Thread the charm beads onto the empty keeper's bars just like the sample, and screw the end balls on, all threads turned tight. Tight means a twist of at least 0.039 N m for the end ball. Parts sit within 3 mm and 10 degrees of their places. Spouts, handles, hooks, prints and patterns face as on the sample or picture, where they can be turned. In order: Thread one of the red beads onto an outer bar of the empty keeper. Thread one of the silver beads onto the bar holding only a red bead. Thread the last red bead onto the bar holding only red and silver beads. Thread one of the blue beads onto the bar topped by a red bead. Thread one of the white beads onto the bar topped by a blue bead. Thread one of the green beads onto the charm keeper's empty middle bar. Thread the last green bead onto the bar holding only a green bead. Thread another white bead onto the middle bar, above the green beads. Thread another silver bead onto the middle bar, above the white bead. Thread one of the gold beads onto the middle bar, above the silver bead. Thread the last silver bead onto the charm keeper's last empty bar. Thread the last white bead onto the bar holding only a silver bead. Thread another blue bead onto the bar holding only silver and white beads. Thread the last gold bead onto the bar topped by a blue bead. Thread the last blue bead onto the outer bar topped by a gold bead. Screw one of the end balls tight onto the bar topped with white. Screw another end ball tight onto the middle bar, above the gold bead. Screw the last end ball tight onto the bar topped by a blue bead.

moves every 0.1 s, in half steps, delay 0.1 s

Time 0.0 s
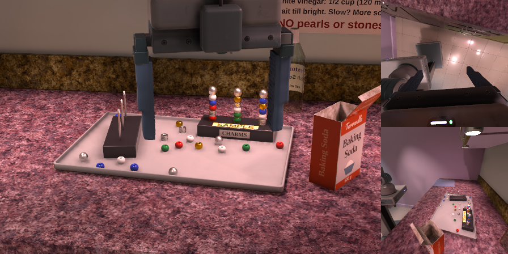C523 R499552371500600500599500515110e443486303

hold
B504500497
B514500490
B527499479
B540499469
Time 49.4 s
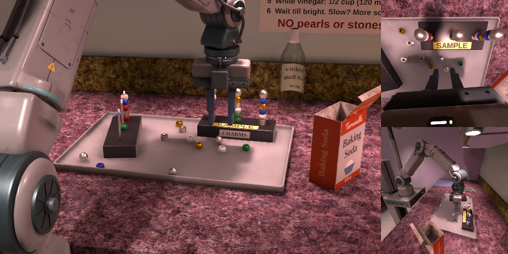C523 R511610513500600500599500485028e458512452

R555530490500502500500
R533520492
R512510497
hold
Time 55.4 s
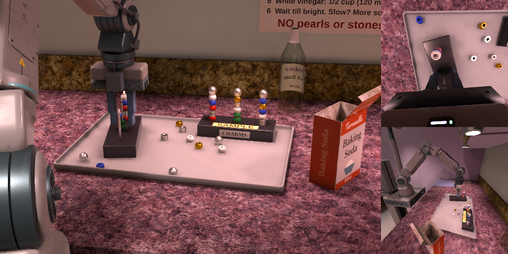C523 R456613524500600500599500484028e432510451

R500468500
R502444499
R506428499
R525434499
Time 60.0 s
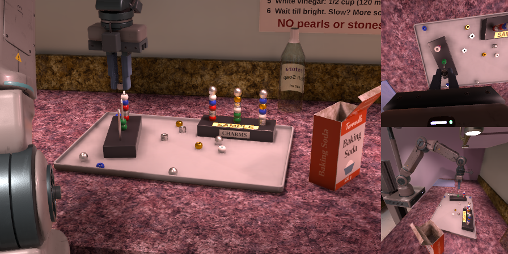C523 R456593524500600500597500475016e432503444

R500500500
R500504500
R500512500
R500522500e491508508
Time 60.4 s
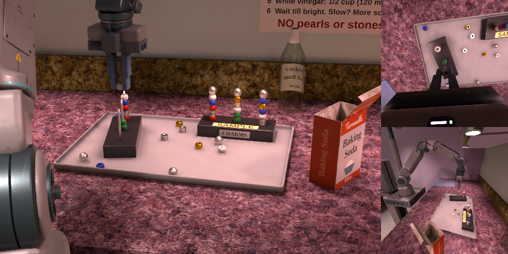C523 R456593524500600500597500475016e432504444

R502524499
R500522500
R502520499
R500520500
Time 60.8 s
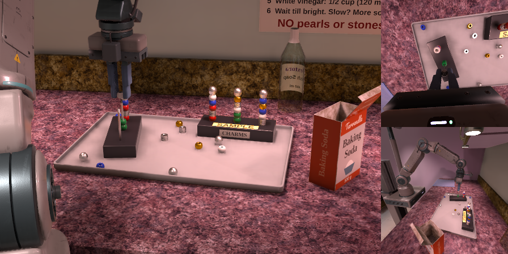C523 R456598524500600500597500475016e431505446

R500526500
R500536500
R500542500
R500540500
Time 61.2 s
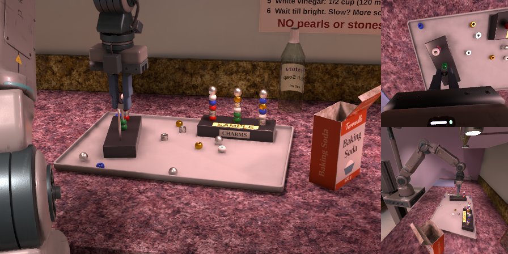C523 R456605524500600500597500475016e431507448

R500526500
R500512500500500500512
R500504500
R500502500
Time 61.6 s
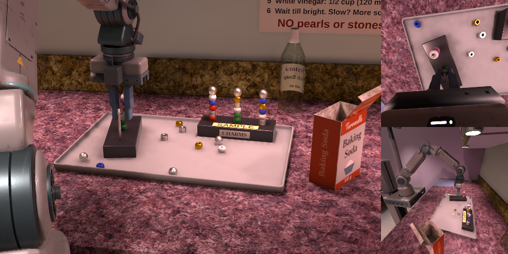C523 R456610524500600500597500474028e431509450

hold
R500498500
R500486500
R502468499
R503446498
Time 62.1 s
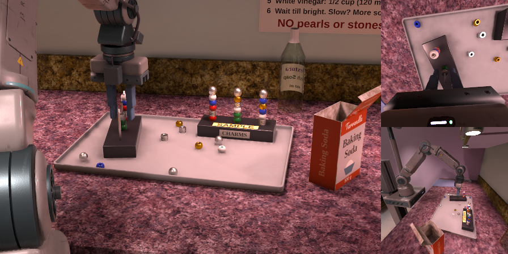C523 R456609524500600500597500474028e431509450

R509432499
R530448503
R554480505
R573522505
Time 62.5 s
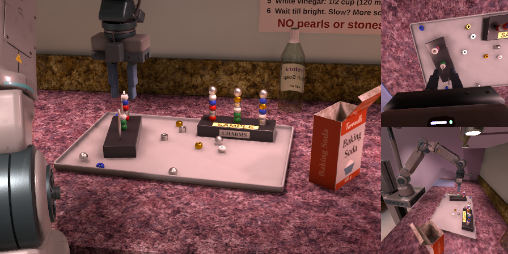C523 R459597524500600500597500475028e433505446

R578552505500502500500
R566570505
R549576503
R527562502
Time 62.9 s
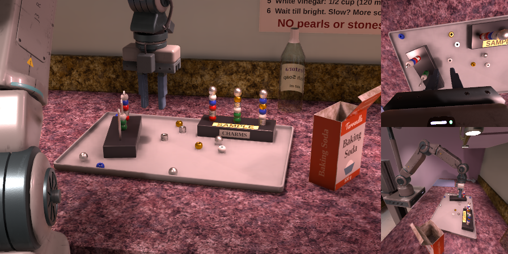C523 R474606525500600500596500474028e440511452

R510540501
R502518499
R500506500
R500500500
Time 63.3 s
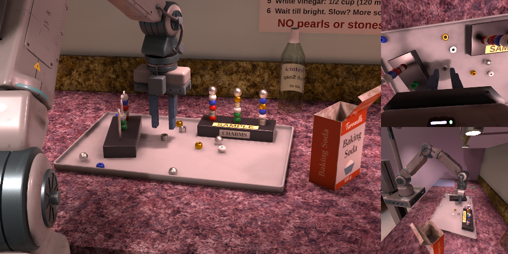C523 R478616525500600500596500474028e443515456

hold
R500502500
R500514500
R502526499
R502528499e495514510
